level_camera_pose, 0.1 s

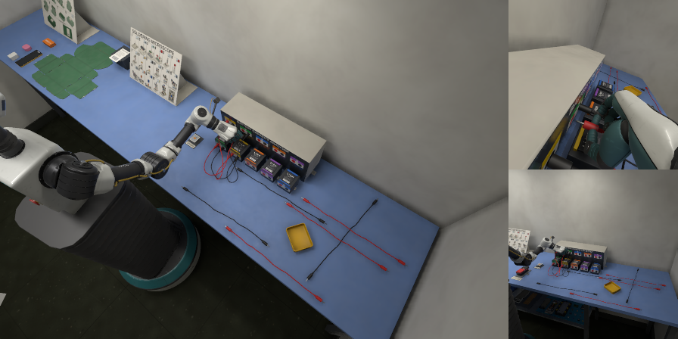R -103 1086 789, 43 89 12, 76 -28 -59, 1, tips 17 35 106, 19 56 107, 7 45 63, -10 43 56, -22 42 51. Base. Camera 1207, -2 87 49, 100 3 0
R474772447543589512576472441001t500500500i500500500m500500500r500500500l500500500 B500500500

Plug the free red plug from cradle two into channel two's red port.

R475771449542590512576472441000t503515492i503485490
